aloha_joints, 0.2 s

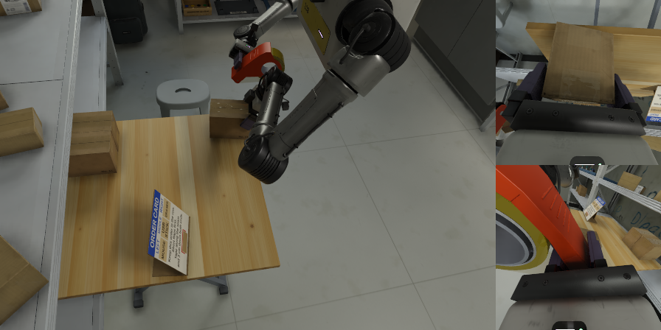R joints -31 44 -16 120 135 -46 39, 233 -169 280, 25 97 4, 85 -24 46, 30. L joints 42 14 -110 120 5 -98 100, 244 -28 186, 49 -10 -87, 21 98 0, 94. Torso joints 234. Base. Camera 485 826 1079, -18 -57 -80, -98 21 7
[0.728, 0.237, -1.913, 2.099, 0.092, -1.706, 1.746, 1.00, -0.540, 0.773, -0.279, 2.094, 2.363, -0.804, 0.673, 0.32, 0.234, 0.000, 0.000, 0.000]

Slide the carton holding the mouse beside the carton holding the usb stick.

[0.728, 0.237, -1.913, 2.099, 0.092, -1.706, 1.746, 0.97, -0.540, 0.774, -0.279, 2.095, 2.365, -0.803, 0.677, 0.00, 0.235, 0.000, 0.000, 0.000]
